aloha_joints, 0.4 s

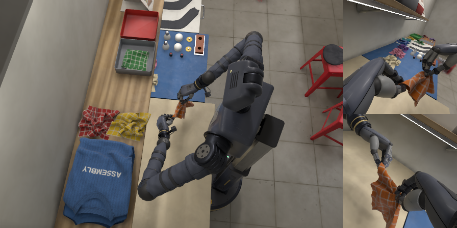R joints 12 66 -64 127 10 -28 54, 332 -152 236, 0 26 -97, 84 52 14, 0, tips 16 48 121, 21 59 126, 4 57 126, -12 59 121, -27 53 109. L joints 46 40 -104 104 118 13 -10, 360 -33 232, -23 -76 -60, -92 38 -12, 0, tips 13 -37 126, 19 -50 125, 5 -48 125, -13 -47 122, -27 -49 109. Torso joints 931. Base. Camera 97 559 1784, 16 -36 -92, -90 -44 1
[0.798, 0.705, -1.812, 1.809, 2.060, 0.230, -0.178, 0.00, 0.013, -0.037, 0.126, 0.019, -0.050, 0.125, 0.005, -0.048, 0.125, -0.013, -0.047, 0.122, -0.027, -0.049, 0.109, 0.212, 1.148, -1.123, 2.213, 0.170, -0.494, 0.948, 0.00, 0.016, 0.048, 0.121, 0.021, 0.059, 0.126, 0.004, 0.057, 0.126, -0.012, 0.059, 0.121, -0.027, 0.053, 0.109, 0.931, 0.000, 0.000, 0.000]

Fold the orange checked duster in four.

[1.001, 0.731, -2.027, 1.993, 2.366, 0.456, -0.405, 0.00, 0.018, -0.064, 0.115, 0.019, -0.035, 0.119, 0.005, -0.043, 0.122, -0.013, -0.047, 0.122, -0.027, -0.050, 0.109, 0.163, 1.138, -1.087, 2.224, 0.107, -0.526, 1.000, 0.00, 0.017, 0.056, 0.118, 0.020, 0.048, 0.122, 0.004, 0.053, 0.123, -0.012, 0.060, 0.121, -0.027, 0.053, 0.109, 0.932, 0.000, 0.000, 0.000]
